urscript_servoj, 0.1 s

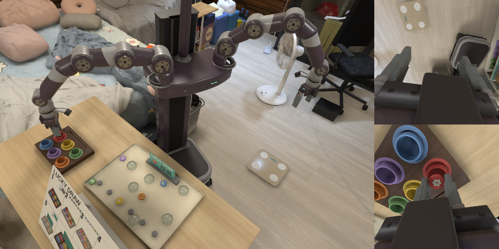R joints 103 77 1 57 1 44 -1, -62 -707 73, 1 0 -100, -98 22 -1, 30. L joints 43 44 14 83 0 40 -43, 397 502 194, 0 0 -100, 0 -100 0, 94. Torso joints 808. Base. Camera 933 -576 1023, -58 37 -73, 48 87 7
servoj([1.8056, 1.3387, 0.0234, 1.0028, 0.0113, 0.7758, -0.0206]) # right
rq_move(173) # right
servoj([0.7502, 0.7597, 0.2388, 1.4498, 0.0009, 0.6955, -0.7509]) # left
rq_move(0) # left
set_torso([0.808])
set_base([0.000, 0.000, 0.0000])

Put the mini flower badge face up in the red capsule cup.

servoj([1.8080, 1.3540, 0.0179, 0.9845, 0.0027, 0.7814, -0.0175]) # right
rq_move(255) # right
servoj([0.7499, 0.7596, 0.2390, 1.4500, 0.0000, 0.6946, -0.7500]) # left
